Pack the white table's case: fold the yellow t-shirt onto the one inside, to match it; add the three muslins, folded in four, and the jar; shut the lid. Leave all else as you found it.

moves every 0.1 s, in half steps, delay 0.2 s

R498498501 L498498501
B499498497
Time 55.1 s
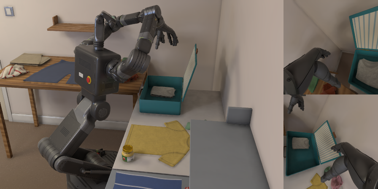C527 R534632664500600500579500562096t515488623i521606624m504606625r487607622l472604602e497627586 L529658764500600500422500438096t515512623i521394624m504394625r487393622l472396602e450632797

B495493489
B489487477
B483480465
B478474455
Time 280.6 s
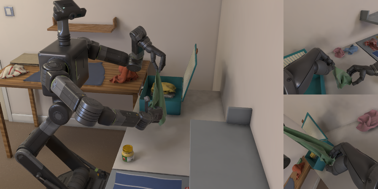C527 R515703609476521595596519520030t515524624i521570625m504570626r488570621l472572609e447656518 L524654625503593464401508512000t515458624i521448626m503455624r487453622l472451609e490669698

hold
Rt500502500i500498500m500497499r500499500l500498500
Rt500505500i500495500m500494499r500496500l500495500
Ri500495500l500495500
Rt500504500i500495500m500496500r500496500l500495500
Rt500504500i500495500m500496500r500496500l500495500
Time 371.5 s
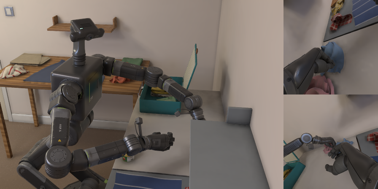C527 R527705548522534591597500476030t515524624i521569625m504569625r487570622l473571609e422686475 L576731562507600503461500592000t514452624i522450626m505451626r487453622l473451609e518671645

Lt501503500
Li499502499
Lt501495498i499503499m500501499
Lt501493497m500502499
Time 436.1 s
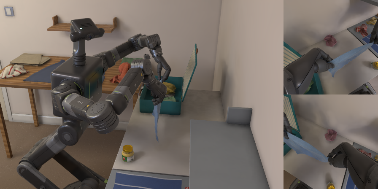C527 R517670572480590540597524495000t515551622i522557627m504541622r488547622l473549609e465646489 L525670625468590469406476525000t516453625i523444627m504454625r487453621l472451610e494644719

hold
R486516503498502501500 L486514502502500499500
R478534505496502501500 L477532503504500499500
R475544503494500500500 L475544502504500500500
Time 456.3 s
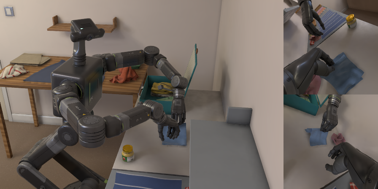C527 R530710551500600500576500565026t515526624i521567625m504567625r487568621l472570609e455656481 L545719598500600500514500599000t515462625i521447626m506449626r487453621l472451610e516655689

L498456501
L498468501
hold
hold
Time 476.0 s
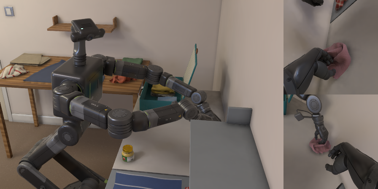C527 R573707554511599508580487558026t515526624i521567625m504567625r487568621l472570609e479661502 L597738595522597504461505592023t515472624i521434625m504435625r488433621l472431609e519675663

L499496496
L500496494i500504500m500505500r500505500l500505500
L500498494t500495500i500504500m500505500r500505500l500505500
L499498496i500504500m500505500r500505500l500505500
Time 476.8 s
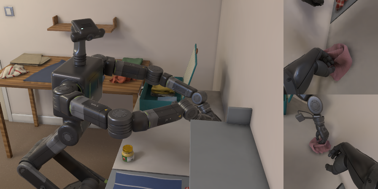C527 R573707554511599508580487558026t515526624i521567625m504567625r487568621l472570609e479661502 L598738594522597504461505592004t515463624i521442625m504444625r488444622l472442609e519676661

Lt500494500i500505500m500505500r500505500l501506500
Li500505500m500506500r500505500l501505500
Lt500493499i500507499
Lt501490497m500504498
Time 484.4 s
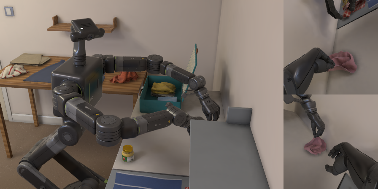C527 R566706549518595526591474532032t515523624i521570625m504570625r487571621l472572609e468662490 L591716594516599506453502588000t513453624i522450626m504448628r488453622l473451609e520661670

R467490487528522506500 L471440508501484508500
R468492489529520508500 L468440506504482509500
R468490489530518510500 L466438507504480511500
R466490490530516511500 L464436508504480511500
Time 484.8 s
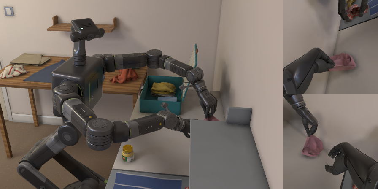C527 R561705547523590538595471512032t515523624i521570625m504570625r487571621l472572609e460662484 L586705596510599508446499584000t513453624i522450626m504448628r488453622l473451609e519654673

R464490491530516511500 L461434511504480511500e491448506
R465490493530516511500 L459434510504480511500
R465490495530516511500 L457434511504478511500
R466488496530516511500 L457438511504480511500
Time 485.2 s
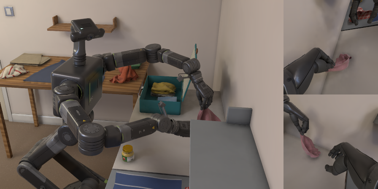C527 R555703545522582553597477495032t515523624i521570625m504570625r487571621l472572609e453664480 L579694597502599512435492576000t513452624i522449626m504448628r488453622l473451609e518645675

R467490498528516510500 L457438511504480511500
R470490499529510508500 L457440511504480511500
R473490502528504506500 L457442511504478509500
R475492503527498504500 L457446511502478510500
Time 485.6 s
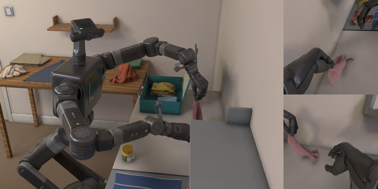C527 R548701545523571566597487480032t515523624i521570625m504570625r487571621l472572609e446666477 L571681599493599514426485566000t513452624i522449626m504448628r488453622l473451609e516637676

R475490503527496502500 L455448512502476510500
R475490503529494501500 L453450512502476510500e484462504
R477490503528492500500 L451450513502478510500
R477490503528492500500 L452452515502478510500
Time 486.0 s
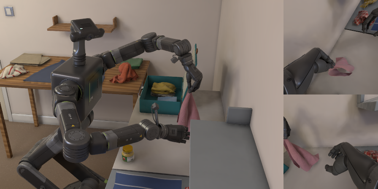C527 R543699545522558578597494478032t515523624i521570625m504570625r487571621l472573609e440668475 L562671601484598514418479554000t513452624i522449626m504448628r488453622l473451609e514630677

R479490502526494500500 L451454513502478510500
R480490504527494502500 L451454513502476510500
R483492505526494500500 L453458512501478508500
R488494503519494499500 L468472511500486506500
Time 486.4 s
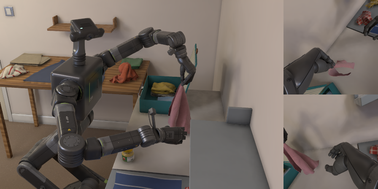C527 R539697546518542589598498482032t515523624i521570625m504570625r487571621l472573609e436673474 L552662603476596512413473540000t513452624i522449626m504448628r488453622l473451609e511624679

L485488506
R499496503
hold
hold
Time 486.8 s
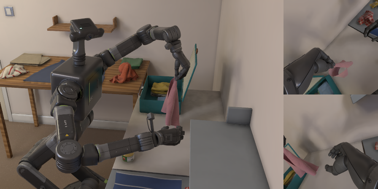C527 R537695546515531594599500485032t515523624i521570625m504570625r487571621l472573609e433680475 L546656605471595510410469531000t513452624i522449626m504448628r488453622l473451609e509620679

hold
hold
hold
hold
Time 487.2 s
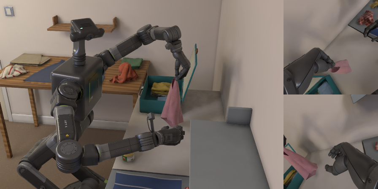C527 R537695546515531594599500485032t515523624i521570625m504570625r487571621l472573609e433680475 L546656605470595510410469531000t513452624i522449626m504448628r488453622l473451609e509620679

hold
hold
R498498505 L500498504
hold
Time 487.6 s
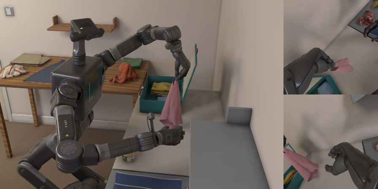C527 R537695546515531594599500485032t515523624i521570625m504570625r487571621l472573609e433680475 L546656604470595510410469531000t513452624i522449626m504448628r488453622l473451609e509620679

hold
R500496504
hold
hold
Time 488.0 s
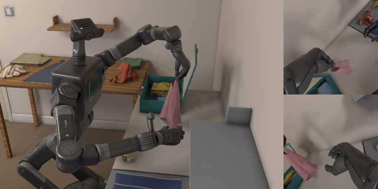C527 R537696546514531594599500485032t515523624i521570625m504570625r487571621l472573609e433680475 L546656605470595510410469532000t513452624i522449626m504448628r488453622l473451609e509620679

hold
hold
hold
R498498501
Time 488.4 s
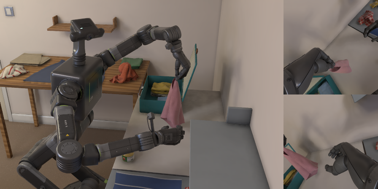C527 R537695547514531594599500485032t515523624i521570625m504570625r487571621l472573609e433679475 L546656605470595510410469531000t513452624i522449626m504448628r488453622l473451609e509620679

hold
hold
hold
hold
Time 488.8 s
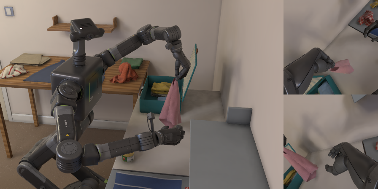C527 R537695546514531594599500485032t515523624i521570625m504570625r487571621l472573609e433679475 L546656605470595510410469532000t513452624i522449626m504448628r488453622l473451609e509620679

hold
hold
hold
hold
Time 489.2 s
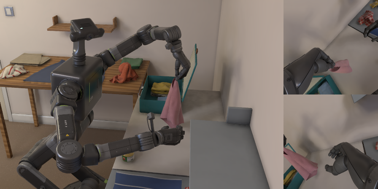C527 R537695546515531594599500485032t515523624i521570625m504570625r487571621l472573609e433679475 L546656605470595510410469532000t513452624i522449626m504448628r488453622l473451609e509620679

hold
hold
hold
hold
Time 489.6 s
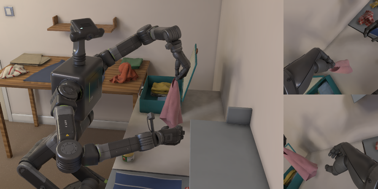C527 R537695546515531594599500485032t515523624i521570625m504570625r487571621l472573609e433679475 L546656605470595510410469532000t513452624i522449626m504448628r488453622l473451609e509620679

hold
hold
hold
hold
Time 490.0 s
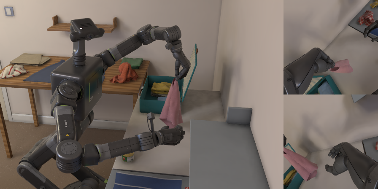C527 R537695546515531594599500485032t515523624i521570625m504570625r487571621l472573609e433679475 L546656605470595510410469532000t513452624i522449626m504448628r488453622l473451609e509620679

hold
hold
hold
hold
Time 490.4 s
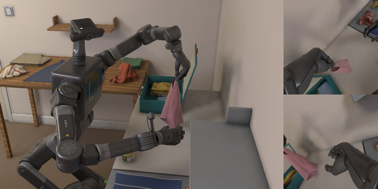C527 R537695546515531594599500485032t515523624i521570625m504570625r487571621l472573609e433679475 L546656605470595510410469532000t513452624i522449626m504448628r488453622l473451609e509620679

hold
hold
hold
hold
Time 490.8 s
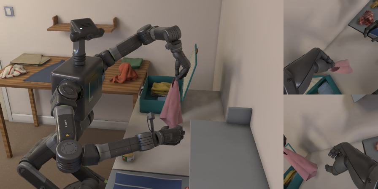C527 R537695546514531594599500485032t515523624i521570625m504570625r487571621l472573609e433679475 L546656605470595510410469532000t513452624i522449626m504448628r488453622l473451609e509620679

hold
hold
hold
hold
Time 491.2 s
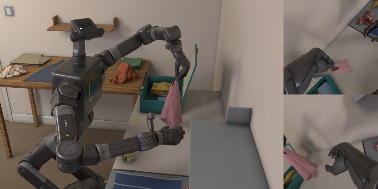C527 R537695546514531594599500485032t515523624i521570625m504570625r487571621l472573609e433679475 L546656605470595510410469532000t513452624i522449626m504448628r488453622l473451609e509620679

L497494503496488500500
L498488501490478502500
L498484501486472502500e492492512
L498484501484472502500e492492512
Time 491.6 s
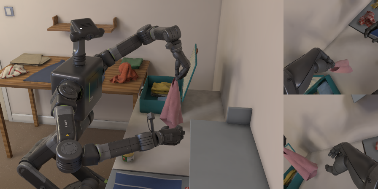C527 R537695546514531594599500485032t515523624i521570625m504570625r487571621l472573609e433680475 L546656605470595507409469528000t513452624i522449626m504448628r488453622l473451609e509620680

L497486503486472503500
L496488501486474503500
L498488501486474503500
L498488501486472502500
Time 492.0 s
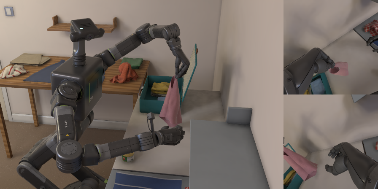C527 R537695546514531594599500485032t515523624i521570625m504570625r487571621l472573609e433680475 L546653604468594492406469514000t513452624i522449626m504448628r488453622l473451609e507619682

L496488501486472502500
L496488501486472502500
L496490501486474503500
L497490499486474503500
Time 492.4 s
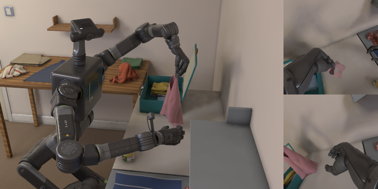C527 R537695546515531594599500485032t515523624i521570625m504570625r487571621l472573609e433680475 L546651603470593477405469499000t513452624i522449626m504448628r488453622l473451609e506619685

L497490499486474503500
L496490500486472502500e490492513
L494490500485472500500
L494492500485474495500
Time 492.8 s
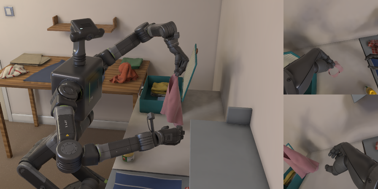C527 R537695546514531594599500485032t515523624i521570625m504570625r487571621l472573609e433680475 L546650602473589464407466485000t513452624i522450626m504448628r488453622l473451609e506619687

L496492500484474493500
L496494500485474491500
L495492498485474491500
L493492499485474491500
